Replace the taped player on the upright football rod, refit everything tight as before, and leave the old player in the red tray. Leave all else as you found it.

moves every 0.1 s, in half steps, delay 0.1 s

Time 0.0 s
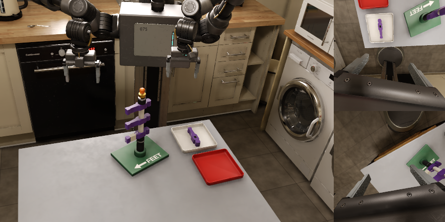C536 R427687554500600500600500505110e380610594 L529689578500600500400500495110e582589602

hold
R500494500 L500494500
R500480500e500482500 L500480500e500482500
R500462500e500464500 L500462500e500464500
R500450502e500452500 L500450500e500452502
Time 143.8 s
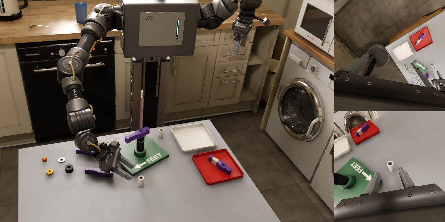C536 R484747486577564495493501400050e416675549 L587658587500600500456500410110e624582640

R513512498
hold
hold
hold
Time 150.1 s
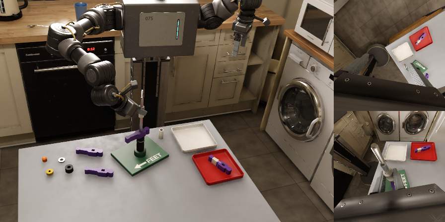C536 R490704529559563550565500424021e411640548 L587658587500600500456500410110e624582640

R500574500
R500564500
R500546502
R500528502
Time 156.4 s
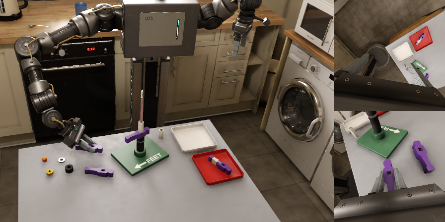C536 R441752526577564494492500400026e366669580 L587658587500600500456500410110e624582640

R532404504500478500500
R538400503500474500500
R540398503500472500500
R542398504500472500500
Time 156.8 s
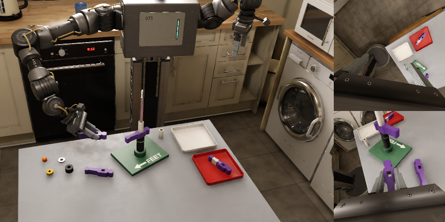C536 R446733527577564504506500400026e366661578 L587658587500600500456500410110e624582640

R542398504502474500500
R542400504502474500500
R542400504500472500500
R544400502500472500500
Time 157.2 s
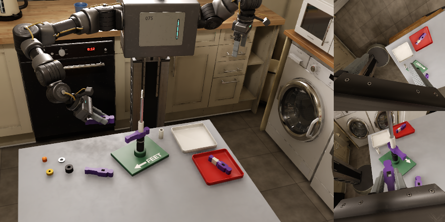C536 R454712528574564518524500403026e371651571 L587658587500600500456500410110e624582640

R548402503500474500500e554438461
R550404503500474500500e560432462
R552406504500472500500
R557410502502472500500
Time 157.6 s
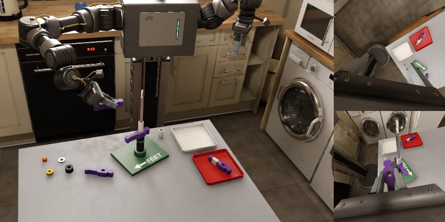C536 R464692528570564532542500409026e382639563 L587658587500600500456500410110e624582640

R560412503502474500500
R565416502500474500500
R567424502500476500500
R569460501500482500500e581454483
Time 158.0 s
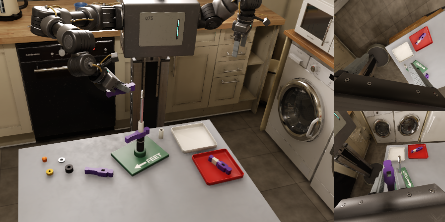C536 R476674529562564545558501419026e399625556 L587658587500600500456500410110e624582640

R567496498e558488484
R549516497500496498500
R527516497
R511508498
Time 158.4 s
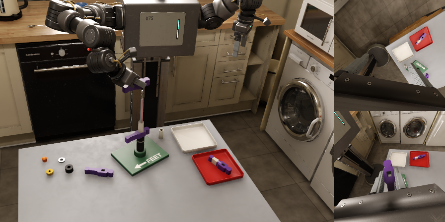C536 R489670529558564550565501424026e413619553 L588658587500600500456500410110e624582640

hold
hold
hold
hold
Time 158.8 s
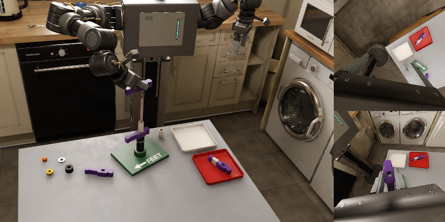C536 R490671529558564550565500424026e413621552 L587658587500600500456500410110e624582640

R498514500
R498530502500502500500
R498542502
R500546500
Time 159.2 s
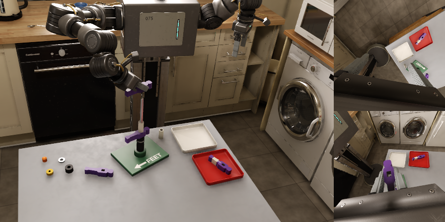C536 R490674529559564550565500424026e412623552 L587658587500600500456500410110e624582640

R500542500
R500540500
R500546500
R500562502
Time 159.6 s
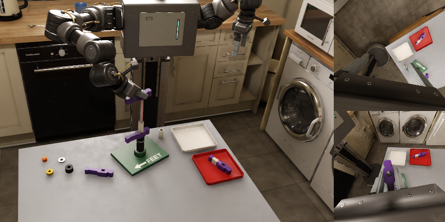C536 R490683529559563550565500424026e411628551 L587658587500600500456500410110e624582640

R498580500500500502500
R498592500
R500596502
R498592502
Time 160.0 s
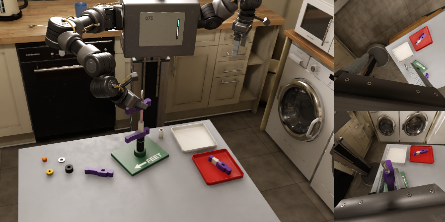C536 R490696529559563550565500424026e411636549 L587658588500600500456500410110e624582640

R498576500
R500556500
R500542502
R498530502
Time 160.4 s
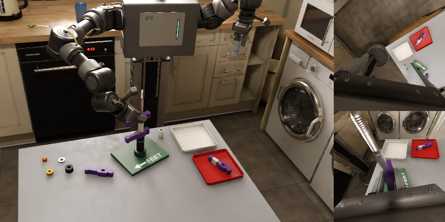C536 R490710529559563550565500424026e413643548 L587658588500600500456500410110e624582640

R498512502
R498502500
hold
hold
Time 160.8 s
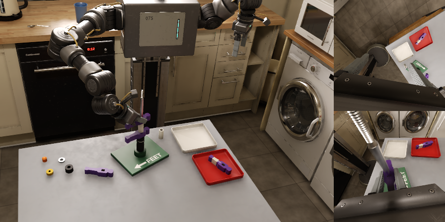C536 R490712529559564550564500424026e413645548 L588658588500600500456500410110e624582640

hold
hold
R500502500500500502524
hold
hold
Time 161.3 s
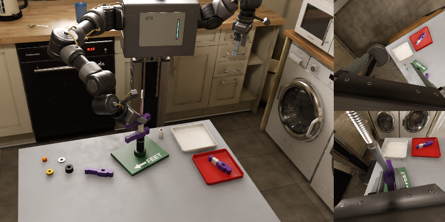C536 R490712529559564550565500424026e413644548 L587658587500600500456500410110e624582640

R500500502500500500500
hold
hold
hold
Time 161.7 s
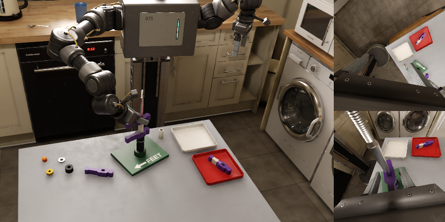C536 R490712529559564550565500424050e412644548 L587658587500600500456500410110e624582640

hold
R486486487
R472472478
R456456473500502500500
R446454482500506500500
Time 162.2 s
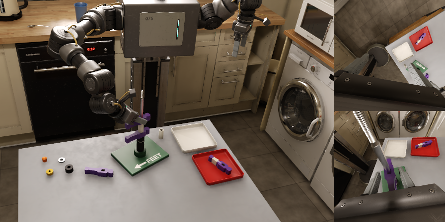C536 R487709527559564550564500424050e412642548 L587658587500600500456500410110e624582640

R439466513500514500500
R434484551500520500500
R439502576500526500500
R450514584500530500500
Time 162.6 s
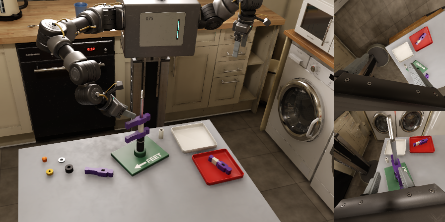C536 R476703529562564544558501418050e398639554 L588658587500600500456500410110e624582640

R481536580500534500500
R511554571500536500500
R538568558500534500500
R552576548500532498500
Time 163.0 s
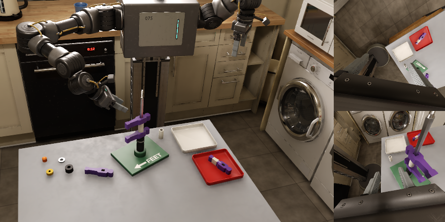C536 R471709544571565529538500407050e375650568 L587658588500600500456500410110e624582640

R560578538500530498500
R563580534500530498500
R565580533500528500500
R567578531500526500500
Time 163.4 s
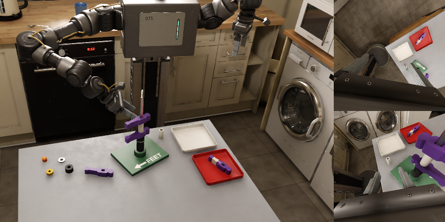C536 R482725553576564513517500401050e374661569 L587658587500600500456500410110e624582640

R567580531500526500500
R566578529500526500500
R561570522500520500500e552566483
R554558514500514500500
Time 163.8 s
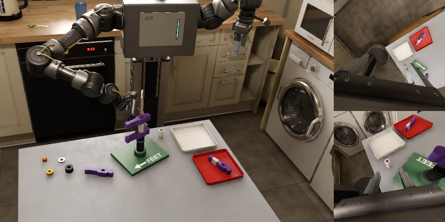C536 R495740559577564499498500400050e383676566 L587658587500600500456500410110e624582640

R540540505
R524524500
R512510500
hold
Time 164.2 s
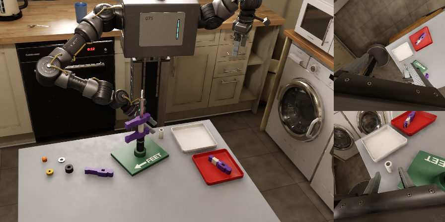C536 R504749561576564494492501400050e391684563 L587658587500600500456500410110e624582640

hold
hold
R513510498
R527522497
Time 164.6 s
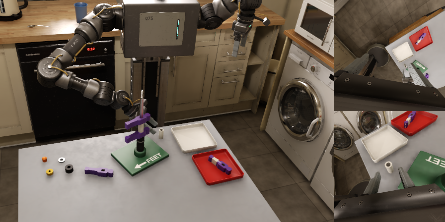C536 R504749561576564494492500400050e391684563 L587658587500600500456500410110e624582640

R537530497
R535530496
R529522499
R518514501
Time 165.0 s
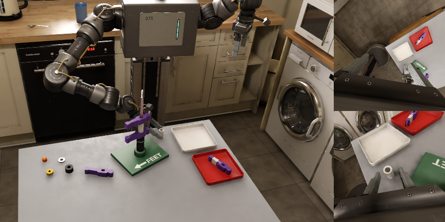C536 R511755560576564494492501400050e398689562 L587658587500600500456500410110e624582640

R508508500498502500500
hold
hold
R500498500500500500460
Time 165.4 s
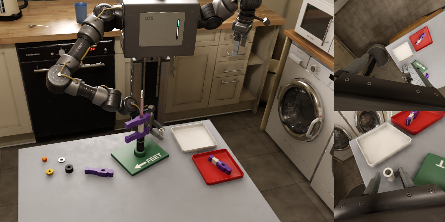C536 R513757560576564493491500400050e400691562 L587658587500600500456500410110e624582640

R500498500500500500460
R500500500500500500460
R500500500500500500464
hold
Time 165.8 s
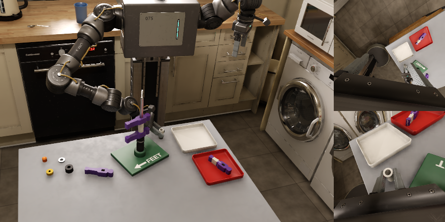C536 R513757560576564493491500400021e400691561 L587658587500600500456500410110e624582640

hold
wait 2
R500478500
R498452500
R496430499500496500500
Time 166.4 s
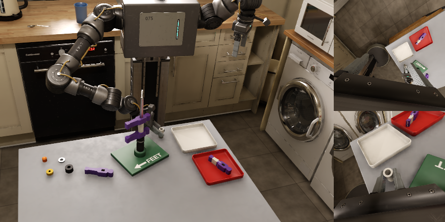C536 R513754560577564493491500400021e400691561 L587658587500600500456500410110e624582640

R493420503500492500500e490436478
R487406504500484500500e486418477
R481394505500478500500e483412483
R478388506502476500500
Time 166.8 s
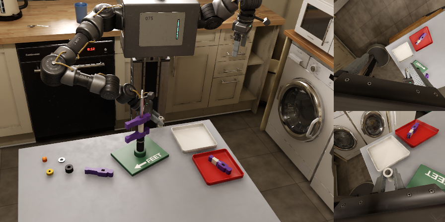C536 R511736560577564499499499400021e397678557 L587658587500600500456500410110e624582640

R477388506502474500500
R477390506500474500500
R477388504500474500500
R477388504500474500500
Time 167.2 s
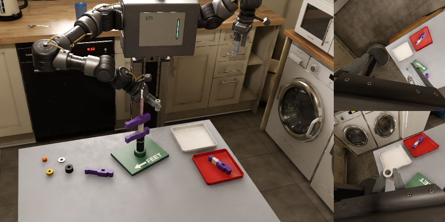C536 R506714561576564512516499401021e392661556 L587658587500600500456500410110e624582640

R475388501500474500500e488418510
R476388498500472500500
R475390491502472500500
R475392479502472500500
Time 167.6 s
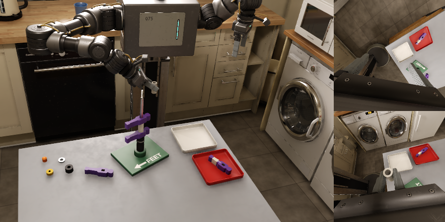C536 R501691561572564525534499406021e389645558 L587658587500600500456500410110e624582640

R478398465500470500500
R482410444500470500500
R483426426500470500500
R486444410500472500500
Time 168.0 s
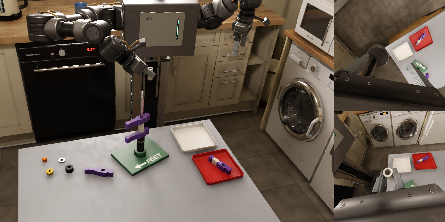C536 R497672553566564540552500415021e392633558 L587658587500600500456500410110e624582640

R488462402500476500500
R482490409500484500500
R476512422498492500500
R475522447
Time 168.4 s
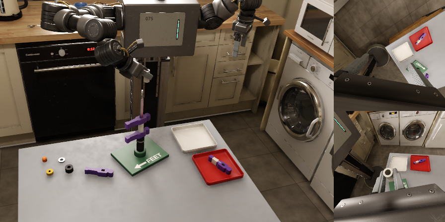C536 R493666535559564549564500423021e407621555 L588658587500600500456500410110e624582640

R482518468
hold
R498504498
hold
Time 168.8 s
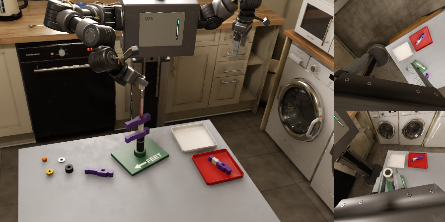C536 R490669529559564549564499423021e411619554 L587658587500600500456500410110e624582640

hold
hold
R500514498502498500500
R500528498
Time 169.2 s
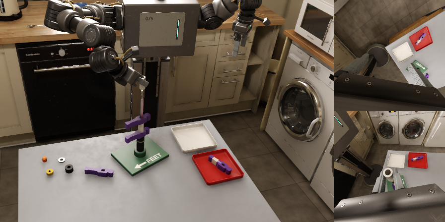C536 R490669529559564549564499423021e411619554 L587658587500600500456500410110e624582640

R502542500
R500546500
R498544500
R498538500
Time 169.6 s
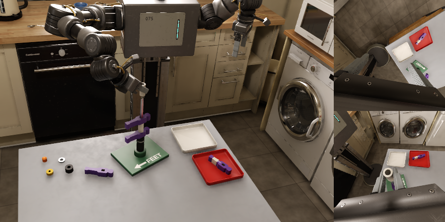C536 R491677529559564550565500424021e412623552 L587658587500600500456500410110e624582640

R500542502
R502550500
R500564500
R500576500
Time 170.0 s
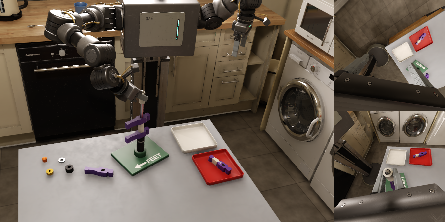C536 R491686529559564550565500424021e411628551 L587658587500600500456500410110e624582640

R500576500
R500566500
R500546500
R500528500
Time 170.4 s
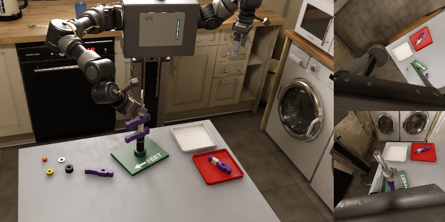C536 R490701529559564550565500424021e411636549 L587658587500600500456500410110e624582640

R500512502
R500504502
hold
hold
R500504500500500502529
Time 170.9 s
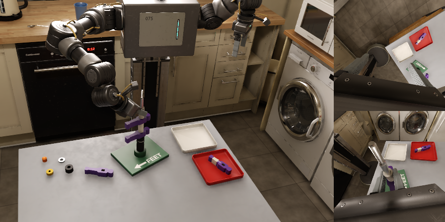C536 R491703529559564550565500424021e412638549 L587658587500600500456500410110e624582640

hold
R500502502500500500500
hold
hold
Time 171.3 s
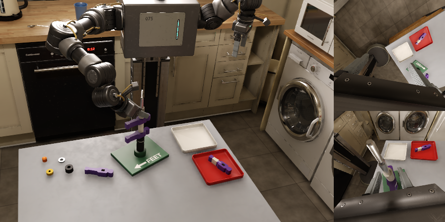C536 R491704529558564550565500424050e412638548 L587658587500600500456500410110e624582640

hold
hold
R486484487
R468468474
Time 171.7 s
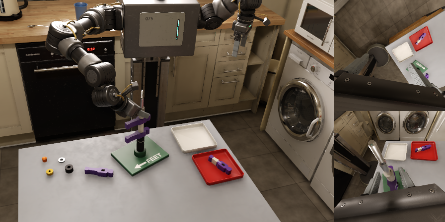C536 R490703529559564550565500424050e411638549 L587658587500600500456500410110e624582640

R450464460500504500500
R439476454500510500500
R432516453500522500500
R429558456500532500500
